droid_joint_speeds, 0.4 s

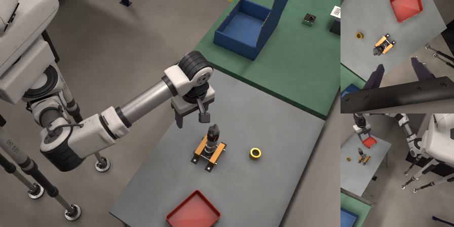R joints 40 119 -74 88 -61 104 91, 716 96 1132, 1 0 -100, -58 -82 -1, 70. Torso joints 581. Base. Camera 867 -364 1932, -23 47 -85, 90 43 0

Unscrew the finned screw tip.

[-0.56, -0.03, -0.42, -0.53, -0.10, -0.08, 0.43, 0.36, 0.001, 0.000, 0.000, 0.000]
